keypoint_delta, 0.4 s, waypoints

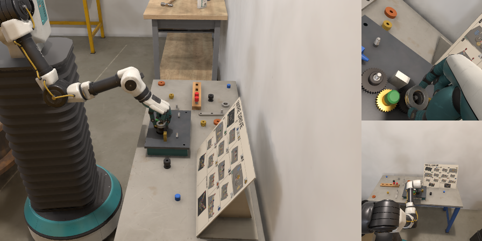R -84 793 1134, 0 100 0, 100 0 -5, 21, tips 15 22 124, 15 71 125, 6 45 62, -10 42 56, -22 41 51. Base. Camera 1696, 0 57 82, 100 0 0

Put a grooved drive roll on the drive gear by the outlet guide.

R501511500514500500484500501t500514497i503486497m500499501r500500500l501500500 B500500500
